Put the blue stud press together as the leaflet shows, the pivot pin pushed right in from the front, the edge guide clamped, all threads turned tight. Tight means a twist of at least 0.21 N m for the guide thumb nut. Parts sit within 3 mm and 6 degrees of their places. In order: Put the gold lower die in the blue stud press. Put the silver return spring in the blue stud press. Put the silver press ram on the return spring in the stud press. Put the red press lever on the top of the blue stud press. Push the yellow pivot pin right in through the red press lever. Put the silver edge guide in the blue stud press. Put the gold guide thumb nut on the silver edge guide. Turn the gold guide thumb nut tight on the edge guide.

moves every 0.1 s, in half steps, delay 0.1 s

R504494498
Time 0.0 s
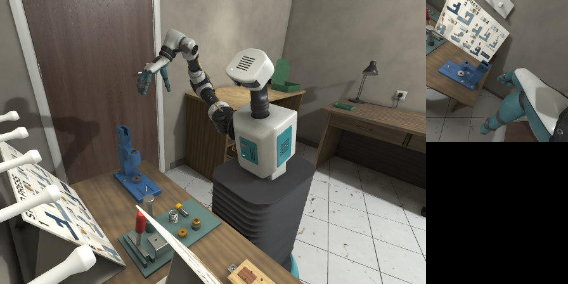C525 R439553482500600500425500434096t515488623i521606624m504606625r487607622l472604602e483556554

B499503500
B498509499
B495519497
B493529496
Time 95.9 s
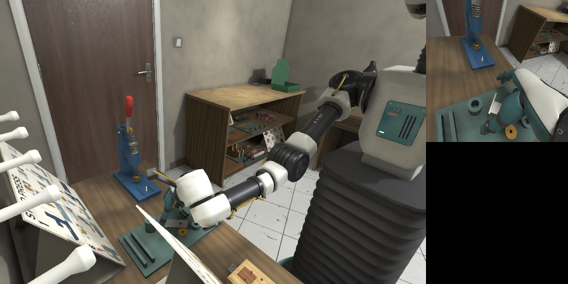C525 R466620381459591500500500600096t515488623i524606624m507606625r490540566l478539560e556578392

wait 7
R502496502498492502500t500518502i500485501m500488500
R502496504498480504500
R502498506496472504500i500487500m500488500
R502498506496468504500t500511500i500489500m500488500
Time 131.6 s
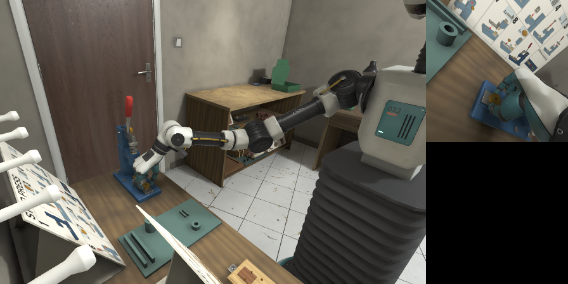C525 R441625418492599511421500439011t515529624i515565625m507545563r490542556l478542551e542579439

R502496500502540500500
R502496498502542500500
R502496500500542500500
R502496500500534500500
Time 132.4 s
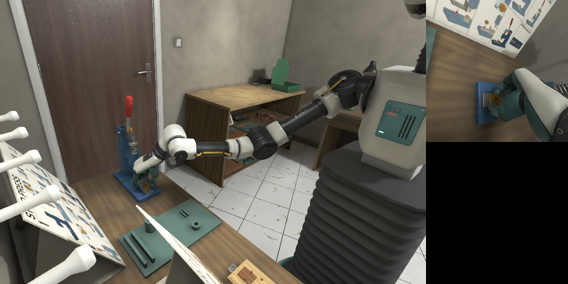C525 R441625418497599514402500479011t515529624i515565625m507545563r490542556l478542551e545582432

hold
Rt501510498i501489497
Rt500504499i500496499
Rt500499500i500501500
Rt500497500i500503500
Rt500495500i500505500
Rt500494500i500506500m500499505r500500503l500498504
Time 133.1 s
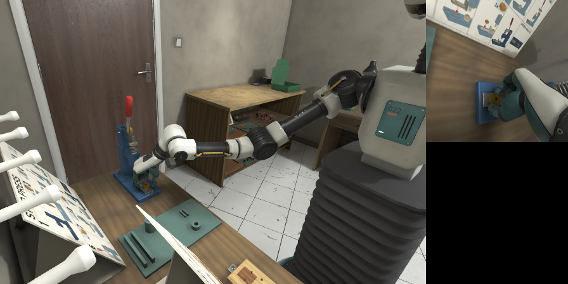C525 R441625418497599515402500479014t514527624i515568625m507545563r490542556l478542551e545582432

Ri500504500m500498507r500499504l500499503
Rm500499508r500498507l501498506
Rm500500506r500500504
Rr500500504l500500503
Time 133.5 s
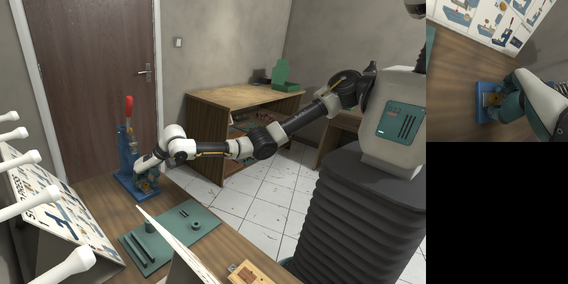C525 R441626418497599515402500479021t514522624i515573625m507543571r490541561l478540555e545582432

Rm499500503r500500502l500500502
Rr500500502l500500502
Rr500500502
hold
R510494490r500499501
R521494473498500500500r500499501l501499501
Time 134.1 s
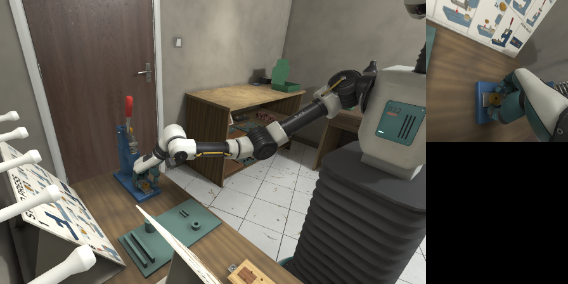C525 R441625418497599515402500479021t514522624i515573625m506543574r490541565l478540559e545582432

R523496475
R510496496
R503496522
R507496538
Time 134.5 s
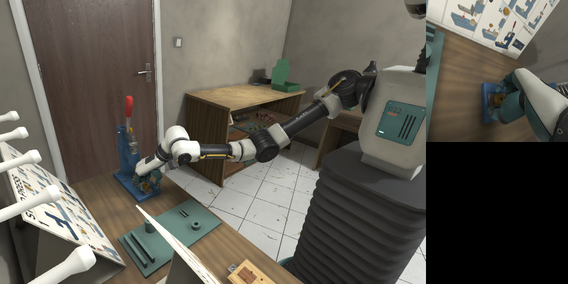C525 R444625415497599514402500479021t514522624i515573625m506543574r490540566l479539560e547585431

R517498542i500499500
R527496543
R533498537i500491499
R535498525i501487499
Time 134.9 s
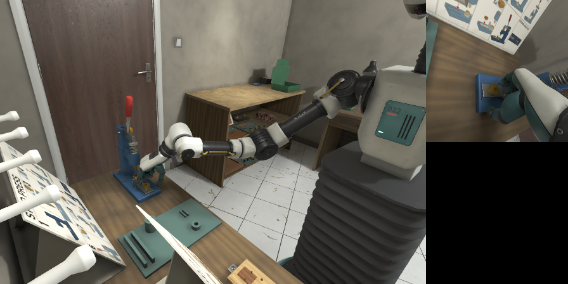C525 R446625423497599514402500479026t514522624i514581626m506543574r490540566l479539560e549587439

R530498503500500500500i501488499
R520496486
R507498472i500501500
R497496462
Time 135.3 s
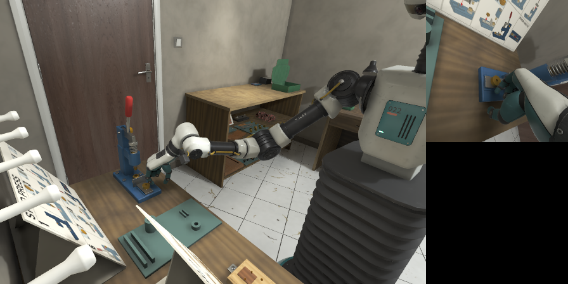C525 R451625423497599514402500479020t514521624i515569625m506543574r490540566l479539560e553590444

R489496458i500504501
R479498454i500509502
R471500463i499512502
R469498479i498514502
